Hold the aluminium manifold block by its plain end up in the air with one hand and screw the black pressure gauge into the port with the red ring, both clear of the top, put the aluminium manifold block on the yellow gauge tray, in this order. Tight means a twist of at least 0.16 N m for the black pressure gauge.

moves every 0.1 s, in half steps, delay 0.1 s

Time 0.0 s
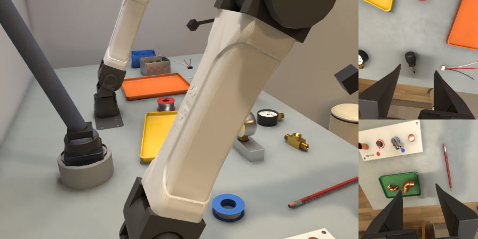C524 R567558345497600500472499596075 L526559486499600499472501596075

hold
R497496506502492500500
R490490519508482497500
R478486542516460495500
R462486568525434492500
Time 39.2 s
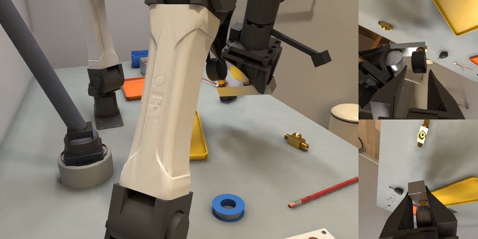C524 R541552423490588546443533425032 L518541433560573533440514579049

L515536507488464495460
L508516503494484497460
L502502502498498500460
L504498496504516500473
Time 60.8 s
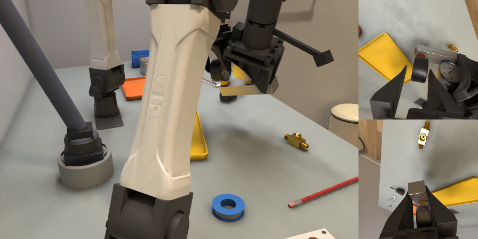C524 R543552423491588546442533426032 L519548433512598486579482441049

L493460491481462486500
L493456493472438482500
L495470494464416481500
L498488498458402482500
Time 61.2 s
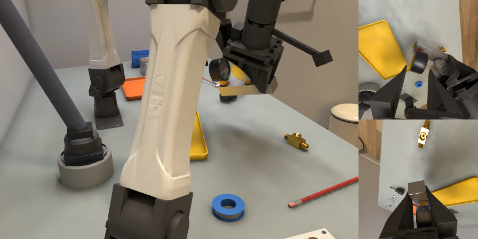C524 R542552423491588546442533425032 L518541432525594479591469471050

L500498500454394482500
L502498500454392482500
L504498500452392482500
L504498502454392482500
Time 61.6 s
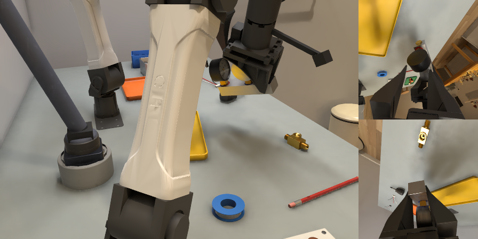C524 R542552423491588546442533425032 L518541432551583480579463548050

L504502504456390484500
L504504502457388486500
L504500504454390484500
L504496504454390484500
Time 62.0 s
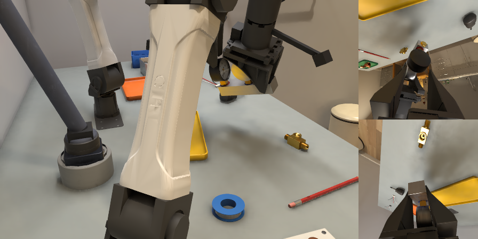C524 R542552423491588546442533425032 L519541432567574502519481596050

L504494504457392486500
L508496501459392486500
L513512507463404485500
L515530511469418489500
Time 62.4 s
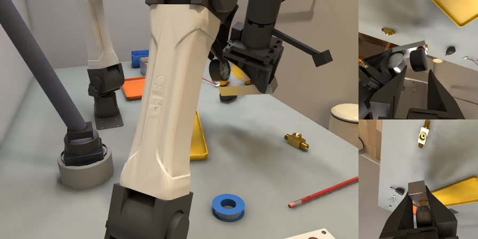C524 R542552423491588546442533425032 L520541433563572529448511585050

L513540511479442494500
L513540509488466497460
L508520505496484498460
L506508501500496500460
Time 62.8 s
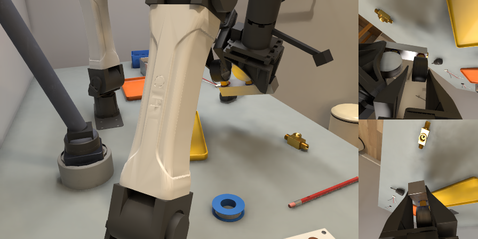C524 R543552423492589546442533425032 L522547434555574538425524562043

L504500496506514499490
L502500496512536503490
L502502498525566506490
L502502498537592511500
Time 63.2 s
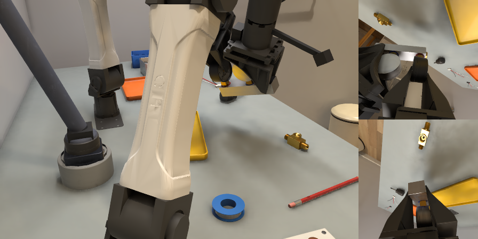C524 R543552423492589545442533425032 L522547434558573535433519572027

L500500498543606512500
L498500498543608512500
L498502498545612512500
L496502496549614514500
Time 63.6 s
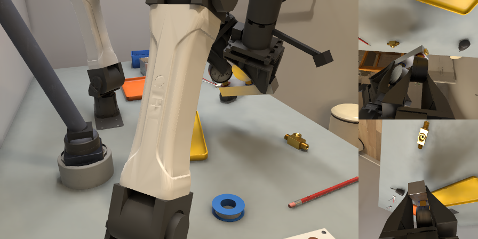C524 R542552423491589546442533426032 L522547433568572513485496599027

L496506496554620515500
L498506496554620517500
L498504496552616518500
L498504500550612518500
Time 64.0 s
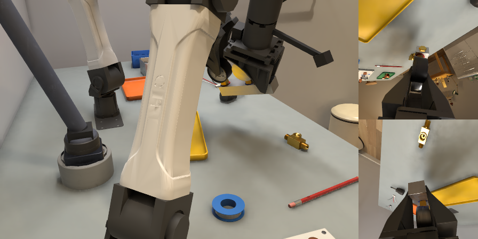C524 R542552423491588546442533425032 L521547432558579483564467569027

L500502500548612516500
L500506500552618516500
L500508498552620518500
L502504498546610516500
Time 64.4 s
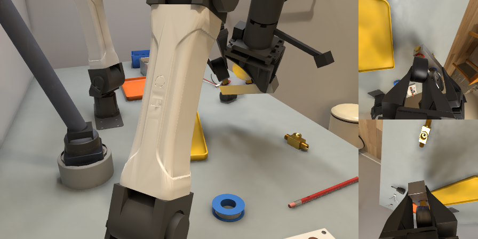C524 R543552423490588547442534426032 L521548433533591475594465496027

L502502498537586513500
L506502499527558508523
L506504497516530503500
L506504497
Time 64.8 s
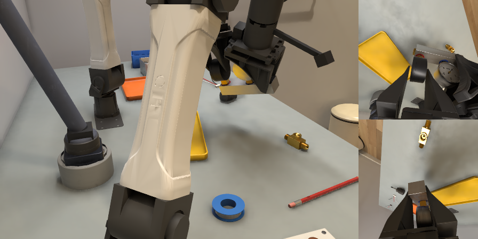C524 R543552423491588547442534426032 L520548433515598484579479442047

L506502495502504500500
hold
hold
hold
L501482492494494497500
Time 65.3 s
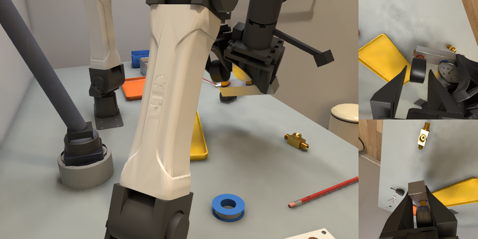C524 R543552422492589546442533425032 L520548433514598485578480441049

L497466488485482491500
L491458489479460488500
L487462493473438486500
L490476495465416485500
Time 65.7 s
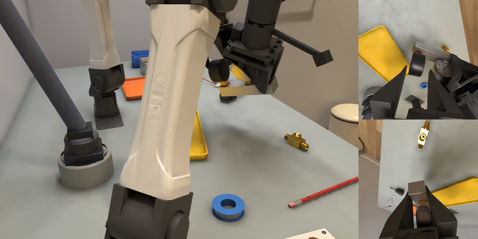C524 R542552423491589546443533425032 L519543432521596480587472459050

L496490498458402484500
L500498500452394484500
L502498502452392484500
L502496502452390484500
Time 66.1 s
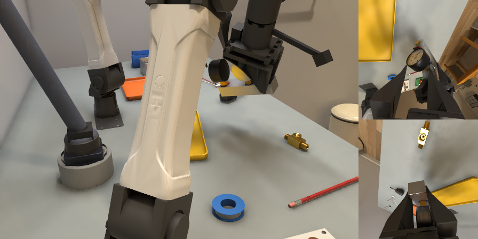C524 R542552423491589546443533425032 L518541431546586476587462530050

L504498502454392484500
L504502502454390484500
L504506502457390486500
L504498502457390486500
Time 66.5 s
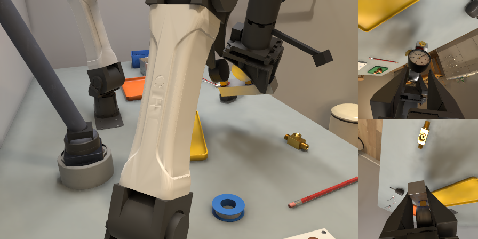C524 R542552423491589546443533425032 L519542432565576494537475590050

L504494504454388484500
L504492504457392486500
L506498503457394486500
L513512507461404487500
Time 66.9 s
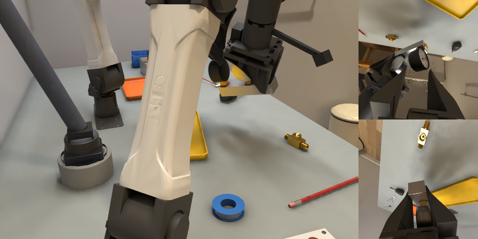C524 R542552423491589546443533425032 L520541433566572522463505593050

L515530513469420489500
L515540511479444494500
L513538509488466497460
L507524507496484500460
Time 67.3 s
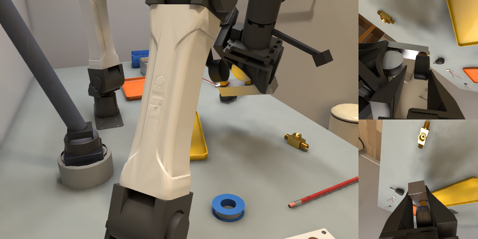C524 R542552423492589545443533425032 L522546434556574537426525562049

L502508504500496500460
L504502496504514500473
L501502494512534503500
L502502496527566506500
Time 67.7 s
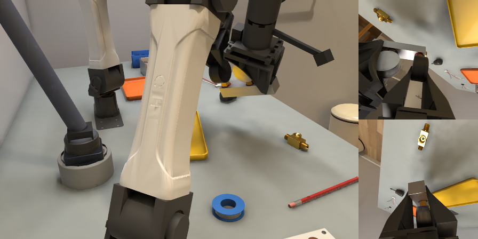C524 R543552422493589545442533425032 L522547434556574537427523565027

L502502498537590509500
L500502496543606512500
L498502496545610512500
L496504496545610512500
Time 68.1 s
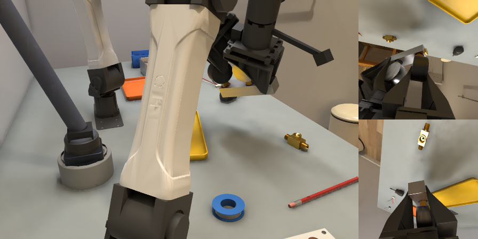C524 R543552422492589545443533425032 L522547434567571520468503595026

L496504496547612514500
L495506494554618515500
L497508494554620517500
L498506496552614518500
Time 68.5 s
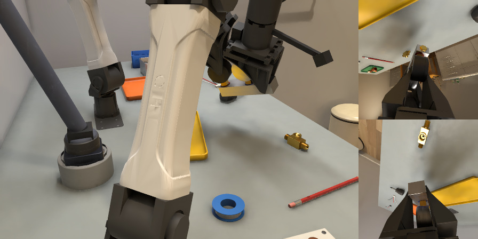C524 R542552423491588546443533425032 L522547433564576489548472583026

L498506498550614518500
L498506500550614516500
L496510496554622515500
L496510496554622517500
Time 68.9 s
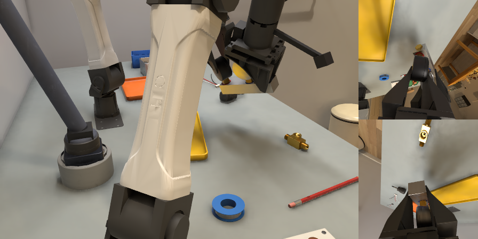C524 R543552424490587548441534427032 L521547433542587474591463520027

L498508498550610516500
L500506500539588513500
L502504500529558508523
L504504500516530505500
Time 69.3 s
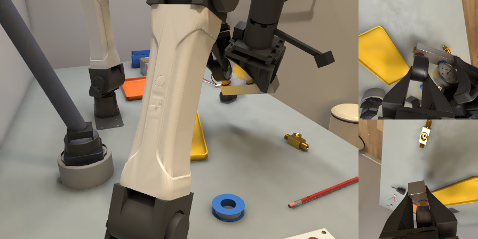C524 R543552423491588547442534426032 L520548432517597480582475449026

L506504499510512501500
hold
hold
hold
L502482496497494494500
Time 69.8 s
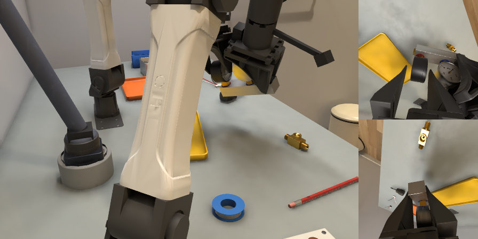C524 R543552423492588546442533426032 L520548433514598484578479441049

L495466494493484491500
L491460493483462487500
L490464495473440486500
L496474496462416483500
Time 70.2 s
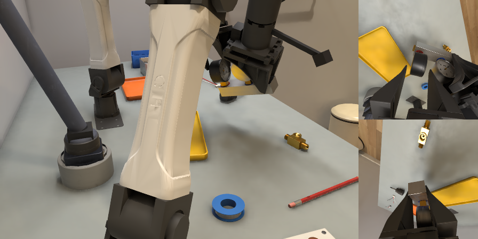C524 R542552423491588546443533425032 L519544432521596480586472458049

L498488500458402484500
L500498500454392484500
L500500502452392482500
L502498502450390482500
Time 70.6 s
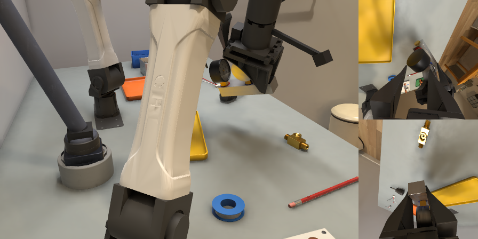C524 R542552423491588546443533425032 L519542432546586477588461528049

L502496504452390482500
L504500502454390484500
L504504502455390486500
L506500501454390484500
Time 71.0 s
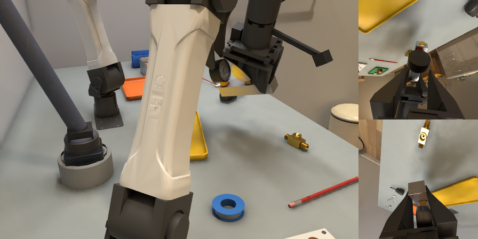C524 R542552423491588546443533425032 L519542432566575494537474589049

L506496503454392484500
L506494501454392484500
L506496503457392486500
L513510507461402487500
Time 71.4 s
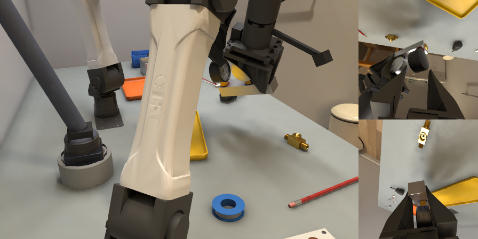C524 R542552423491588546443533425032 L520542433568571518473501596049

L517528513467418489500
L515538511477444492500
L513538509488466497460
L507524505496484500460
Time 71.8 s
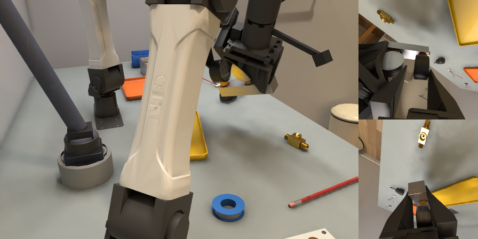C524 R543552423492589546443533425032 L522546434557573537427525563048

L504508502500496500462
L504502498506514499500
L502502498514536503500
L500500498527566506500
